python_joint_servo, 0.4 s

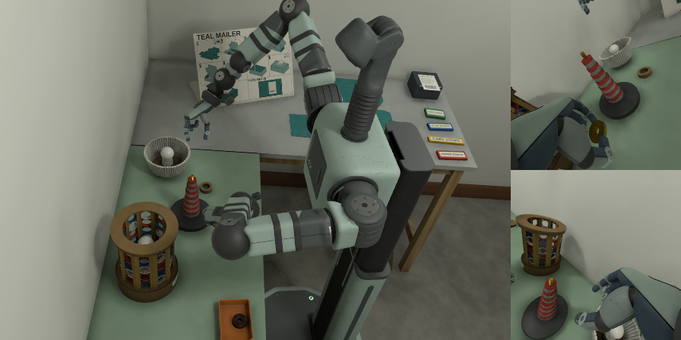R joints 165 55 -24 122 -7 -11 -47, 421 -313 257, -5 45 -89, 99 14 1, 27, tips 13 12 105, 13 66 106, 5 37 62, -8 33 55. L joints 85 8 60 114 34 50 -28, 362 -86 107, -6 -20 -98, -88 47 -4, 17, tips 14 -19 91, 14 -58 92, 5 -38 53, -8 -36 47. Torso joints 826. Base. Camera 495 928 1368, -16 -69 -70, -99 11 11
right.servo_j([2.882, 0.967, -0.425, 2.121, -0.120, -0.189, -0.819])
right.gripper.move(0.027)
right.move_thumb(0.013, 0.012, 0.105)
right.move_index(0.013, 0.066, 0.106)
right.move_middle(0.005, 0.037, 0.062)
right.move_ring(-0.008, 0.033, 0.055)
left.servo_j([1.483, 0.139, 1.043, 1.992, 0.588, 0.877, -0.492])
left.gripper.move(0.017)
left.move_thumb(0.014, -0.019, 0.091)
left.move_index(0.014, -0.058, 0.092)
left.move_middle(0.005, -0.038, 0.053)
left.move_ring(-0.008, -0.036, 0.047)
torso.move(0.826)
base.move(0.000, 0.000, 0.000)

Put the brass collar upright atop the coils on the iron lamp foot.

right.servo_j([2.871, 0.964, -0.425, 2.117, -0.125, -0.207, -0.784])
right.gripper.move(0.033)
right.move_thumb(0.013, 0.008, 0.105)
right.move_index(0.013, 0.070, 0.106)
right.move_ring(-0.008, 0.034, 0.054)
left.servo_j([1.444, 0.297, 0.902, 2.101, 0.056, 0.898, -0.738])
left.gripper.move(0.002)
left.move_thumb(0.014, -0.022, 0.089)
left.move_index(0.015, -0.052, 0.090)
